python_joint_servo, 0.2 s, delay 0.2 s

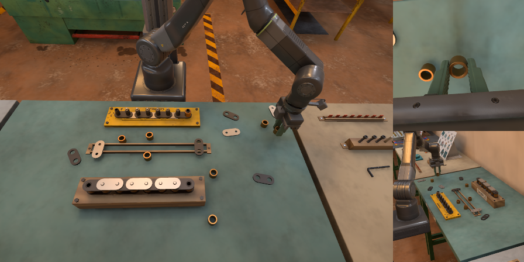R joints -61 49 69 0 62 -29, 398 488 51, 0 0 -100, 100 1 0, 25. Torso joints 441. Base. Camera 837 140 626, -60 5 -80, 2 100 5
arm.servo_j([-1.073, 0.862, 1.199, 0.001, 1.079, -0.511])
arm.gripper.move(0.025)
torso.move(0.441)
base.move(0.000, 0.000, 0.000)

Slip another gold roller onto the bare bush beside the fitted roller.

arm.servo_j([-1.022, 0.692, 1.513, 0.000, 0.938, -0.561])
arm.gripper.move(0.000)
